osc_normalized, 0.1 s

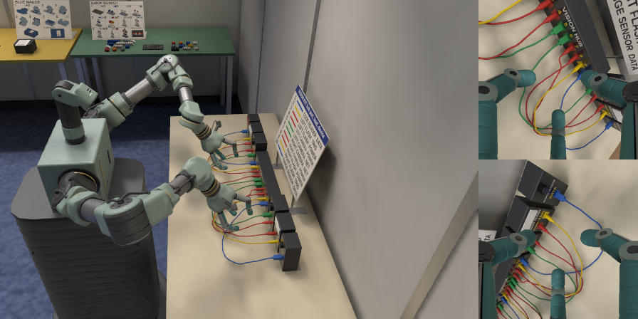R 549 -257 223, 57 -1 -82, -82 1 -57, 59, tips 0 -37 146, 32 19 146, -32 18 147. L 549 90 196, 58 0 -82, 82 0 58, 59, tips 0 37 146, 32 -19 146, -33 -19 146. Base. Camera 397 -1129 1127, 13 79 -60, 99 -13 4

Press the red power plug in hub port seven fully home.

[0.000, 0.000, 0.000, 0.000, 0.000, 0.000, 0.17, 0.000, 0.000, 0.000, 0.000, 0.000, 0.000, 0.000, 0.000, 0.000, -0.033, 0.002, 0.030, 0.000, 0.000, 0.000, 0.17, 0.000, 0.000, 0.000, 0.000, 0.000, 0.000, 0.000, 0.000, 0.000, 0.000, 0.000, 0.000]
